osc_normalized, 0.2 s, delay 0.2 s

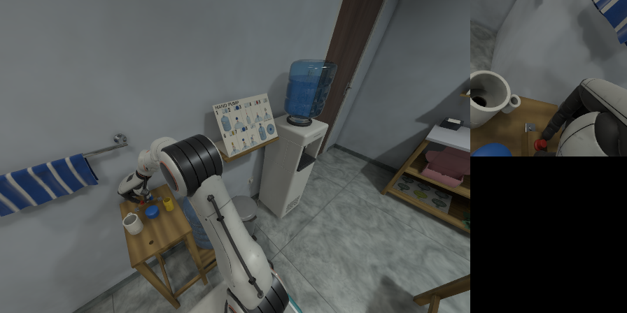R 700 179 46, 12 -8 -99, 52 85 -1, 8, tips 21 45 177, 22 87 178, 9 62 106, -14 57 94, -30 55 84. Base. Camera 12 104 698, 64 -48 -60, -60 -80 0

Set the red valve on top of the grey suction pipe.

[0.000, 0.000, 0.000, 0.000, 0.000, 0.000, 1.00, 0.001, 0.026, 0.000, 0.007, -0.031, 0.005, 0.000, 0.000, 0.000, 0.000, 0.000, 0.000, 0.000, 0.000, 0.000, 0.000, 0.000, 0.000]
